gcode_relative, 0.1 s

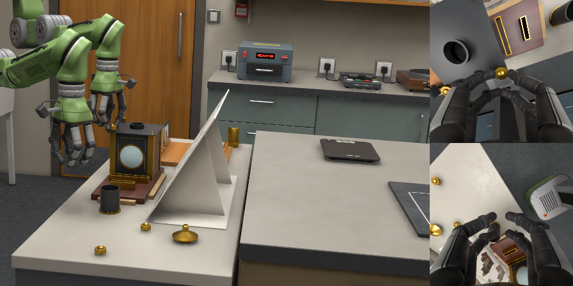R 429 -412 144, 0 0 -100, -83 55 0, 14, tips 18 -15 147, 18 15 147, -18 14 146, -18 -15 147. L 435 -136 168, 0 1 -100, -38 -93 0, 18, tips 18 17 146, 18 -17 146, -18 -6 142, -18 6 142. Base. Camera 863 -1707 543, -8 97 -25, 99 9 6

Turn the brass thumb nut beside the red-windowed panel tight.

T1 G91 G1 X0.0 Y0.0 Z0.0 A0.0 B0.0 C0.0 S14.3
T2 G91 G1 X0.8 Y1.9 Z-0.1 A0.1 B0.1 C-5.3 S2.7
